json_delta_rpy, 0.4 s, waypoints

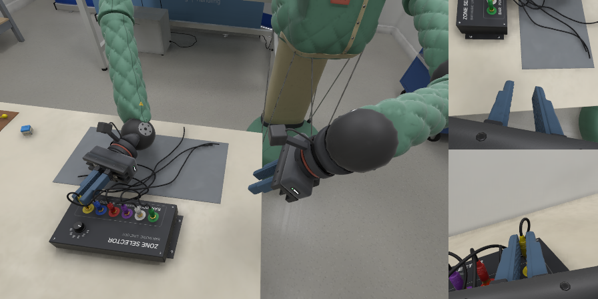R 813 -784 79, 92 -40 2, -40 -92 0, 9. L 824 -416 148, -22 -53 -82, -92 39 0, 26. Camera 1092 -519 556, -65 7 -75, 5 100 5

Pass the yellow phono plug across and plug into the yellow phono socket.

{"right": {"position": {"x": -0.7, "y": -1.3, "z": -14.4}, "rotation": {"roll": 0.4, "pitch": 0.3, "yaw": -0.1}, "grip": 0.00}, "left": {"position": {"x": -0.3, "y": -0.7, "z": 0.0}, "rotation": {"roll": 0.2, "pitch": 0.1, "yaw": -0.1}}}
